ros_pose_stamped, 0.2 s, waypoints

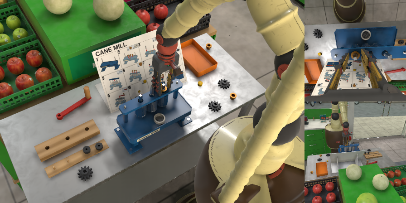R 483 59 218, 0 0 -100, 3 100 0, 44. Base. Camera -171 591 1233, 48 -36 -80, -56 -83 3
pose: {position: {x: 0.4835, y: 0.0589, z: 0.2180}, orientation: {x: -0.016, y: -1.000, z: 0.000, w: 0.002}}
gripper: {position: 0.0438}
base: {forward: 0.0000, left: 0.0000, turn_left: 0.000}

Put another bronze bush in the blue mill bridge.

pose: {position: {x: 0.4833, y: 0.0574, z: 0.2512}, orientation: {x: -0.016, y: -1.000, z: 0.000, w: 0.002}}
base: {forward: 0.0000, left: 0.0001, turn_left: 0.000}
